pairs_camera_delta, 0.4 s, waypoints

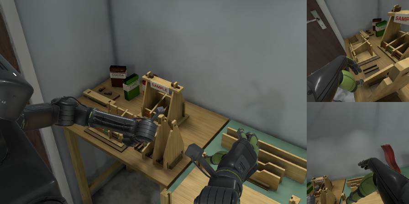R 167 108 814, -15 -5 99, 83 -55 10, 96, tips 15 -12 123, 21 106 124, 4 106 125, -13 107 122, -28 104 102. L -50 159 1343, 25 56 79, 79 35 -50, 20, tips 15 -29 125, 24 -64 125, 7 -64 125, -10 -40 66, -21 -39 59. Base. Camera 1027, -4 -80 -60

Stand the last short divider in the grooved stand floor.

R: position x=+0 y=+0 z=+0 rotation rx=+0.0 ry=+0.0 rz=-0.1 | L: position x=+5 y=+7 z=-6 rotation rx=-0.2 ry=+0.0 rz=+0.0 grip=-1 thumb thumb_x=+0 thumb_y=+0 thumb_z=+0 index index_x=+0 index_y=+0 index_z=+1 middle middle_x=+0 middle_y=+0 middle_z=+1 ring ring_x=+0 ring_y=+0 ring_z=-1 little little_x=+0 little_y=+0 little_z=+0 | base forward=+0 left=+0 turn_left=-0.1
